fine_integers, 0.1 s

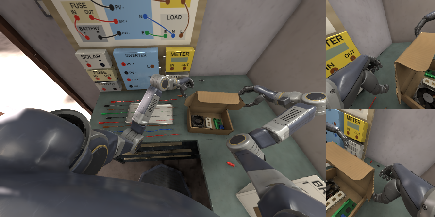R 616 -256 195, 6 42 -90, 83 48 28, 57, tips 15 11 124, 21 82 125, 4 82 125, -12 83 122, -27 85 109. L 582 42 184, 18 -41 -89, -92 25 -30, 56, tips 15 -11 125, 21 -82 125, 4 -82 125, -12 -83 122, -27 -84 109. Base. Head 20 55. Camera 101 24 664, 53 20 -83, 35 -94 0
61628,-25613,19473,-13919,-25719,-6156,5657,1517,1073,12421,2128,8248,12524,362,8212,12531,-1231,8273,12156,-2748,8472,10887,58207,4232,18428,17407,-24007,6914,5596,1549,-1130,12453,2080,-8232,12537,391,-8220,12478,-1242,-8258,12179,-2735,-8442,10942,0,0,0,3569,9681

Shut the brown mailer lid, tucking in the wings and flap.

61587,-25466,18341,-13524,-25743,-6466,5643,1521,1106,12420,2124,8320,12501,358,8210,12497,-1236,8258,12151,-2678,8532,10871,58217,4236,18420,17403,-24002,6915,5589,1564,-1150,12452,2133,-8253,12505,350,-8264,12465,-1238,-8271,12179,-2730,-8425,10963,-2,2,2,3565,9680
